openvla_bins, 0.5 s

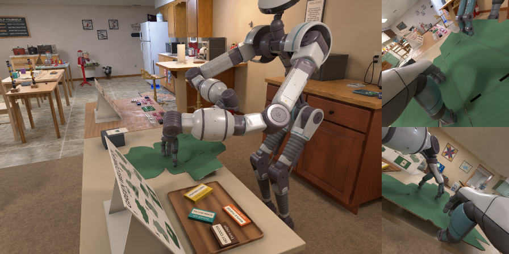R 59 32 1372, -29 93 21, -89 -18 -42, 53, tips 21 20 153, 30 93 155, 6 93 154. L -99 151 1225, 0 94 35, 37 32 -87, 100, tips 22 2 153, 30 -118 154, 5 -118 154. Base. Camera 586, -2 -94 -35

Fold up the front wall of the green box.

77 75 87 141 139 97 75 128 130 127 128 128 128 128 128 128 128 128 128 127 129 127 216 128 128 129 128 128 128 128 128 128 128 128 128
